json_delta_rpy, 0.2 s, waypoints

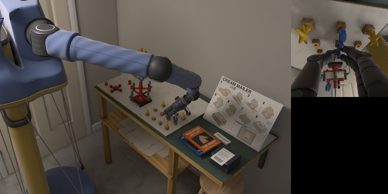R 714 -375 64, -22 55 -80, -96 -25 10, 0, tips 0 -11 177, 15 10 179, -15 12 179. Base. Camera -224 -1682 1300, 42 71 -57, 86 -51 -1

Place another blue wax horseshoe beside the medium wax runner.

{"arm": {"position": {"x": 0.0, "y": 0.8, "z": 9.2}, "thumb": {"thumb_x": 0.0, "thumb_y": 5.0, "thumb_z": -3.0}, "index": {"index_x": 0.0, "index_y": -4.0, "index_z": -3.0}, "middle": {"middle_x": 0.0, "middle_y": -3.0, "middle_z": -2.0}}}
